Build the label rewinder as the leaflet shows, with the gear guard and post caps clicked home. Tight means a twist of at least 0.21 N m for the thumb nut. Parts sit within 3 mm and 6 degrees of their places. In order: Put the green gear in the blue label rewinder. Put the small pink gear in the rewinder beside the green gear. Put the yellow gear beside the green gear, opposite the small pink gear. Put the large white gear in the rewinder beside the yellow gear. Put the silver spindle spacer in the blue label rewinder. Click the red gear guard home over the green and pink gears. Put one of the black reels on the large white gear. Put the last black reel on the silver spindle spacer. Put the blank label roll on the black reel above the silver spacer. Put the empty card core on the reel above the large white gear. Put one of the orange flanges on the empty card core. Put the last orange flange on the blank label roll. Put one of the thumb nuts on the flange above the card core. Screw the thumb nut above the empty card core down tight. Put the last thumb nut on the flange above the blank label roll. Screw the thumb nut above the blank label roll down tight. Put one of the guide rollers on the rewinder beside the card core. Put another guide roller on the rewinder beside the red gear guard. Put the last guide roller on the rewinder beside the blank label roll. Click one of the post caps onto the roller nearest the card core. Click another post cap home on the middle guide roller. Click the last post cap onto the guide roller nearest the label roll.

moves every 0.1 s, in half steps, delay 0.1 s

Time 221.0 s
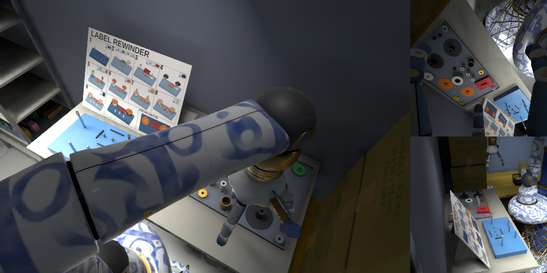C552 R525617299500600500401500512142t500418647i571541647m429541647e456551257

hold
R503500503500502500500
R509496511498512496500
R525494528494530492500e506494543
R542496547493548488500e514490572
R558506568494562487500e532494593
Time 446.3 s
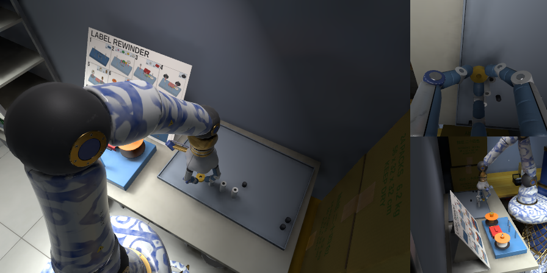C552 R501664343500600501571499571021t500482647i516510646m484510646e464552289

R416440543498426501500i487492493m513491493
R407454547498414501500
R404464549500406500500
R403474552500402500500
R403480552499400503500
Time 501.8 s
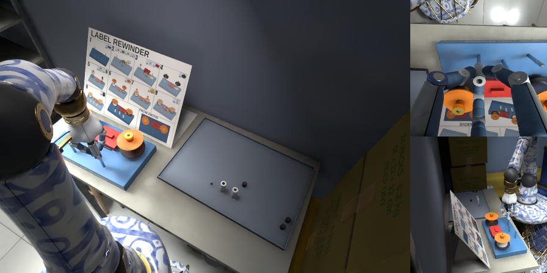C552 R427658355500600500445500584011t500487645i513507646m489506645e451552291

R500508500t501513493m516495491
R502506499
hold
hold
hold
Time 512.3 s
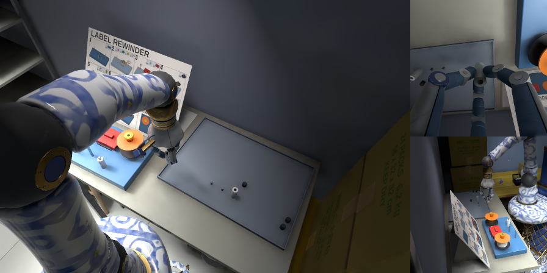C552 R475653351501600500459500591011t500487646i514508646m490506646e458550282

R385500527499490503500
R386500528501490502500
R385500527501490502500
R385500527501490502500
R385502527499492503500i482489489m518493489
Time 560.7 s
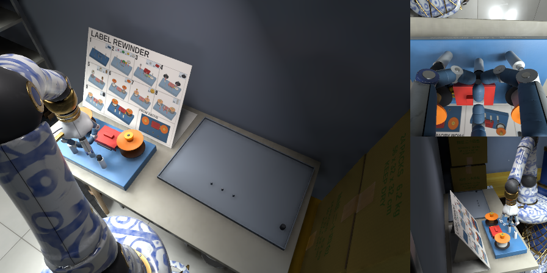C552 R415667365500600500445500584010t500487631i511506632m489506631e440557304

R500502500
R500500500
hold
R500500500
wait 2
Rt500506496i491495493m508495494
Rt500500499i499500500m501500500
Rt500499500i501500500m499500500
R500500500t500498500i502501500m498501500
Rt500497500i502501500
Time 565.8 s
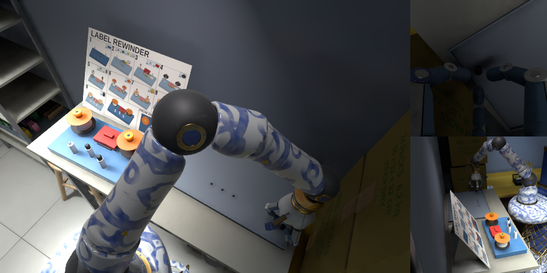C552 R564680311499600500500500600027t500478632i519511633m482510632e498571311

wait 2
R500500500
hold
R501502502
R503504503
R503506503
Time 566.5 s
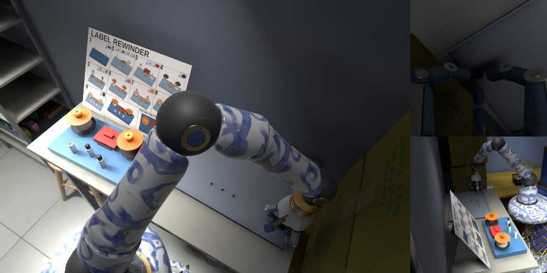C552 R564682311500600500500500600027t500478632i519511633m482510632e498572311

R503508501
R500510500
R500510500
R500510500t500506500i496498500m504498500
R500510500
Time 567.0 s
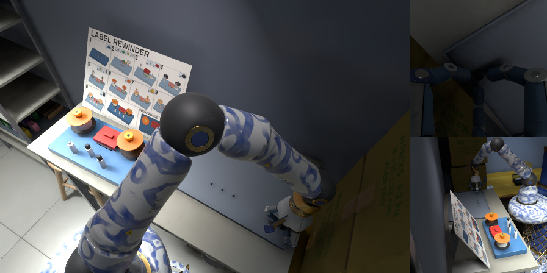C552 R565684311500600500500500600026t500479632i518511633m482510632e500573312

R498510501i496498500
Rt500504500i496497500m504498500
Ri496497500m504498501
Rt500503501i496497500
Rt500504500i495498500m504497500
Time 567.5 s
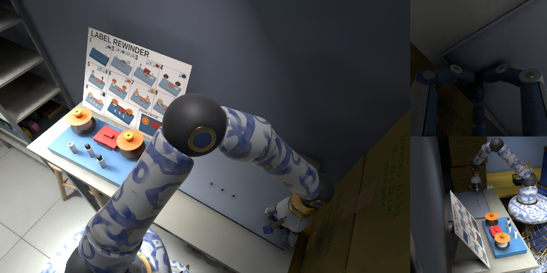C552 R564686311500600500500500600013t500486632i513507633m488507633e500573312

Rt500500499i498499498m502499498
Rt500503497i494497495m506496495
Rt500506495i490494492m510494492
Rt500507495i489494492m511494492
Ri490495493m510495493
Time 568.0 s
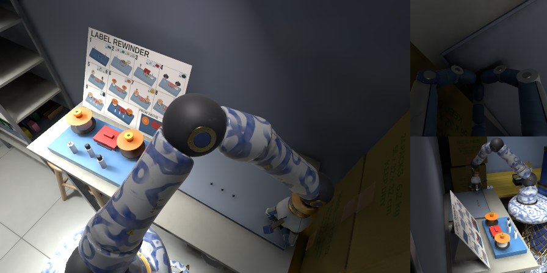C552 R564686311500600500500500600009t500487632i511506632m489506632e500573312

hold
R500492500
R500480500
R493460503
R477438508e456470493
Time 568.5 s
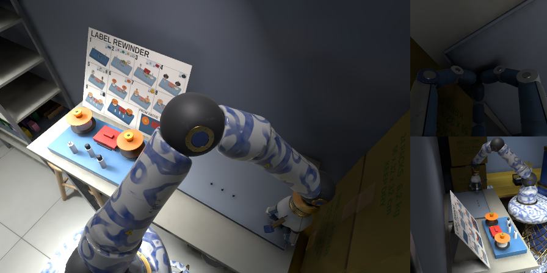C552 R564682312500600500500500600009t500487631i511506632m489506632e498571311

R456426515500498500500
R433430523498494501500
R416442528498492501500
R405454533499492503500
R400466535499492503500
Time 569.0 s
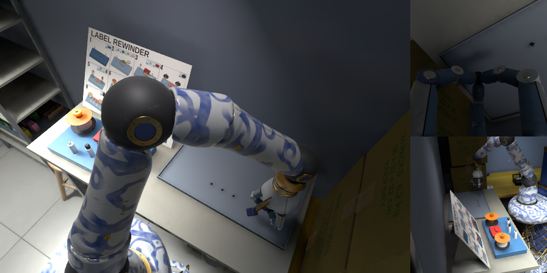C552 R546665318501600500495500600009t500487631i511506632m489506632e478559304

R398476536501490502500
R395482535501490502500
R393486536499490503500
R394490538499488503500
R394494538499488503500
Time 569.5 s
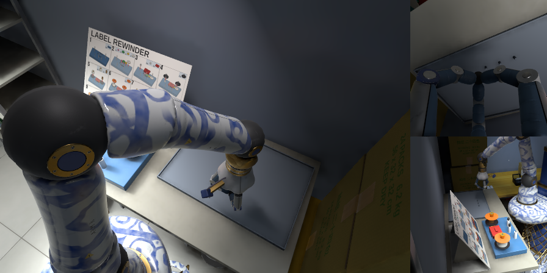C552 R519660327501600500485500599009t500487631i511506632m489506632e464552287

R394496538499488503500
R392498539499488503500
R392500539501488502500
R392500537501488502500
R393500536501488502500
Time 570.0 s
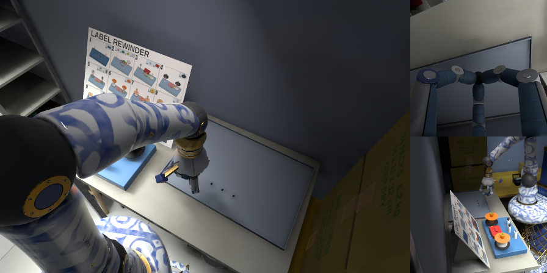C552 R491660337501600500475500597009t500487631i511506632m489506632e461550277

R394500538501488502500
R394500538499488503500
R392500537500488504500
R392500537502488504500
R392500537501488502500
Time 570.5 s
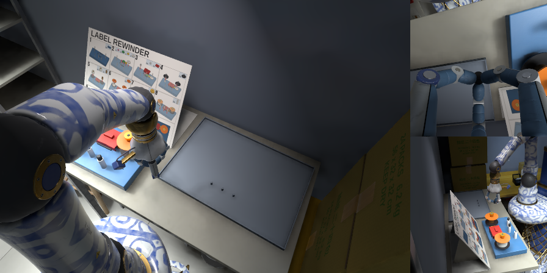C552 R464660346501600500465501594009t500487631i511506632m489506632e458550280

R392500539501488502500
R392500539501488502500i490494492
R394500538501488502500
R393500536501488502500
R392500537502488504500
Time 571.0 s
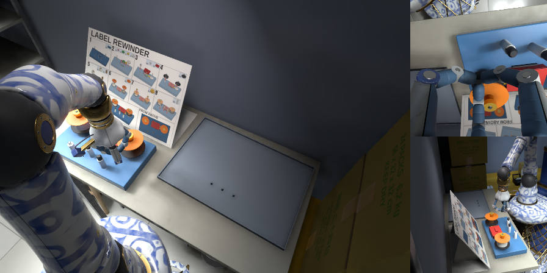C552 R436660356501600500455501589009t500487631i511506632m489506632e451552290

R392500537502490504500
R394500538501490502500e452516545
R394502538501490502500e448520545
R402506535501492502500
R416508528501494502500
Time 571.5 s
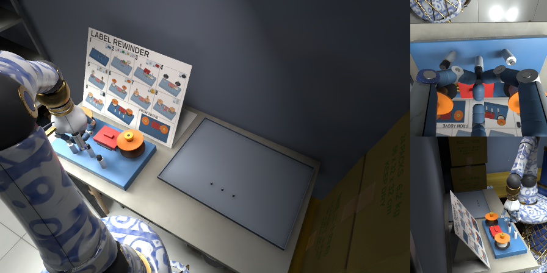C552 R409660365501600500448501585009t500487631i511506632m489506632e439556302

R437512521501494502500
R462514512
R483512505501498502500
hold
hold
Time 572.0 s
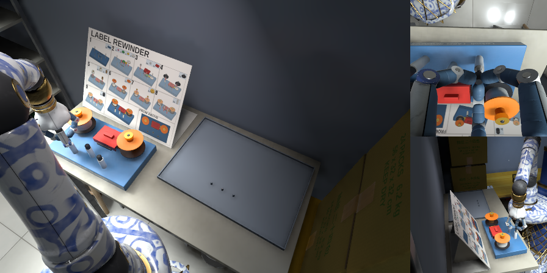C552 R400663368500600500445500584009t500487631i511506632m489506632e434560306

hold
R500500500t500509494i486491488m514493489
R501504502t500511493i484490486m516492487
R501506502
R500508500
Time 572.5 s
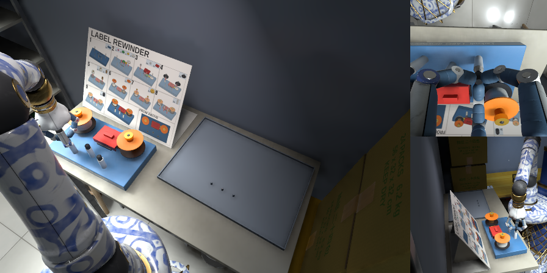C552 R400664368500600500445500584009t500488631i511506632m489506632e434560307

R500508500
R500510500
R500510500
R500510500
R500508500
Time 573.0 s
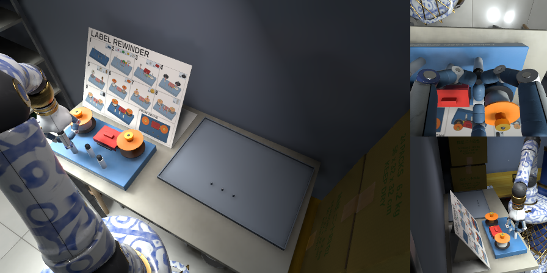C552 R400666368500600500445500584009t500488631i511506632m489506632e433561308

R500508500
R500508500
hold
hold
R500506500
R500510500
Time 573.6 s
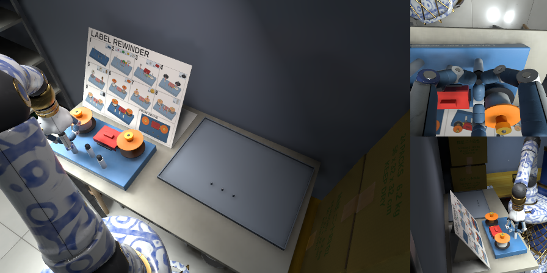C552 R400667368500600500445500584009t500488631i511506632m489506632e433561308

R500512500
R500512500
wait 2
R500508500
R500506500
R500502500
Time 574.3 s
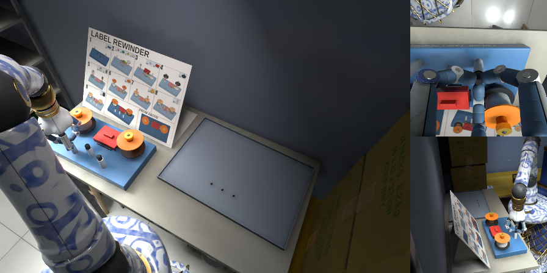C552 R400667368500600500445500584009t500488631i511506632m489506632e433561308

R500498500
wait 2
Rt500505497i491494493m509495494
Rt500500499i499500500m501500500
Rt500499500i501500500m499500500
Rt500498500i502501500m498501500
Rt500498500i502501500m498501500
Rt500497500i502502500m497502500
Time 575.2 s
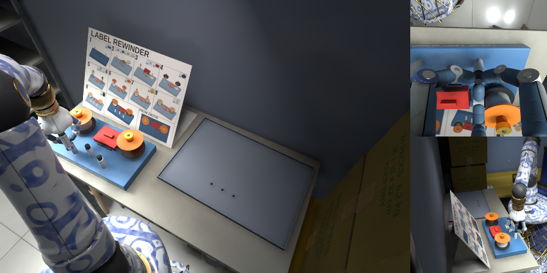C552 R400667368500600500445500584013t500485632i513506632m488507632e433561308

Rt500496500i503502500m497502500
Rt500497500i503502500m497502500
hold
Rt500499501i501501500
R500496500
R500488500
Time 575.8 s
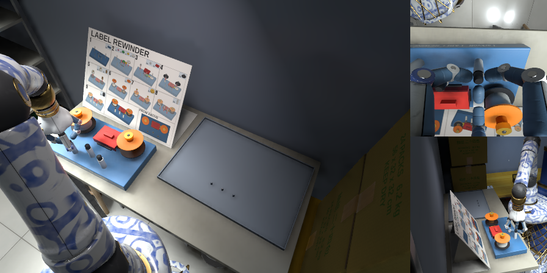C552 R400667368500600500445500584021t500481632i516509632m484509632e433561308

R500476500
R502464499
R505452496t500495500i505503500m495503500
R509444492t500489500i510506500m490506500
R515440485t500486503i514508505m486508505
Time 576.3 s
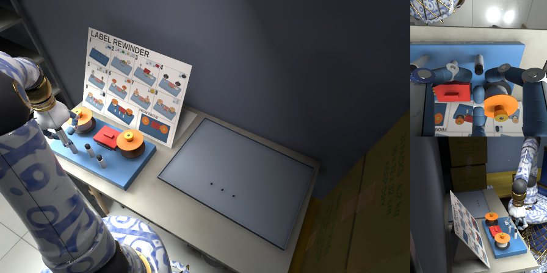C552 R400658368500600500445500584026t500478633i518510632m482510632e436558303

R523440477t500486507i513508507m487508507
R530442469
R536448462
R537458464
R530470469
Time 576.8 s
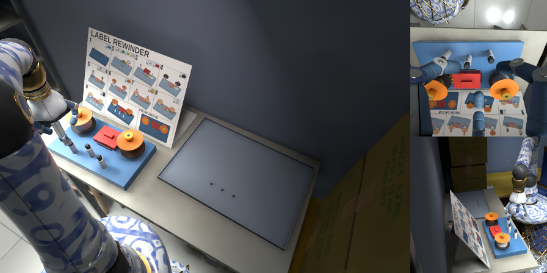C552 R407643360500600501445499584059t500463640i533519639m468519639e445552292

R518482481
hold
R502500499
hold
hold
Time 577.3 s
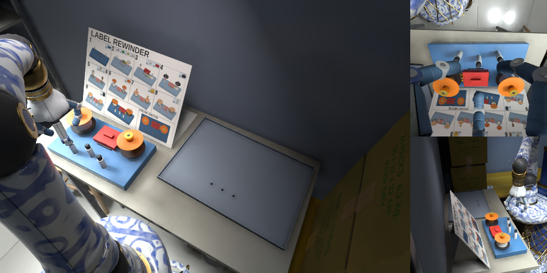C552 R411640357500600500445500584059t500462640i533519639m468519639e447552289

hold
hold
hold
hold
hold
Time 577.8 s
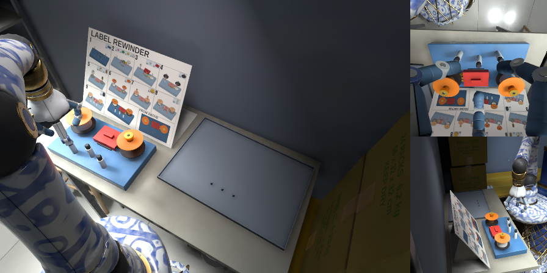C552 R411640357500600500445500584059t500462640i533519639m468519639e447552289

hold
hold
hold
hold
hold
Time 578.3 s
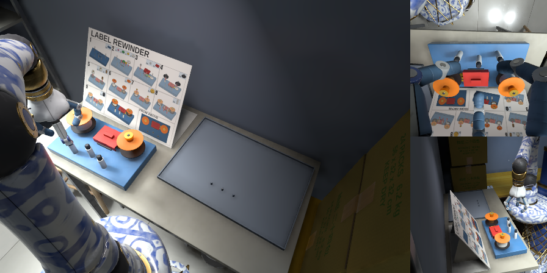C552 R411640357500600500445500584059t500462640i533519639m468519639e447552289

done
